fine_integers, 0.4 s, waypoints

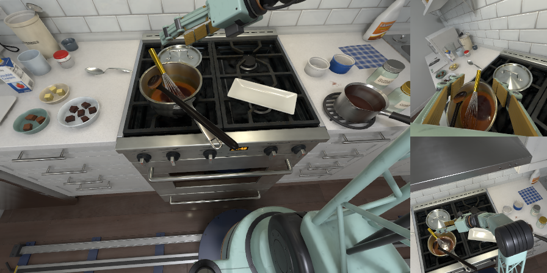R 601 252 227, 39 73 -57, 63 -66 -41, 90. Camera 49 206 524, 53 -3 -84, -6 -100 0
60062,25178,22729,-22220,-6280,-8439,9035

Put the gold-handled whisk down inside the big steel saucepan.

59006,23355,24073,-22251,-6304,-8341,9035
